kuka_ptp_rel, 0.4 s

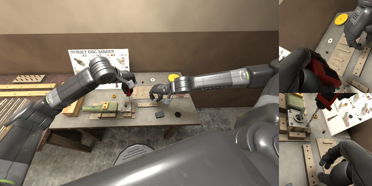R joints 93 71 -123 130 42 -36 46, 356 -221 113, 0 0 -100, 82 57 1, 13, tips 15 33 125, 24 61 126, 7 61 125, -9 41 66, -21 39 59. L joints 64 16 -66 111 49 -82 33, 401 -71 224, 1 0 -100, -66 76 0, 36, tips 15 -21 124, 20 -71 126, 5 -71 125, -12 -70 121, -28 -67 109. Torso joints 358. Base. Head -17 53. Camera 63 -24 641, 56 -18 -81, -30 -95 0

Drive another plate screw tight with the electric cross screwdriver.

R: PTP_REL {A1 -0.01, A2 -0.03, A3 0.02, A4 0.02, A5 -0.03, A6 -0.05, A7 0.06}
R: GRIP(13.3)
L: PTP_REL {A1 -0.17, A2 0.18, A3 0.04, A4 -0.29, A5 0.34, A6 0.60, A7 -0.78}
L: GRIP(20.5)
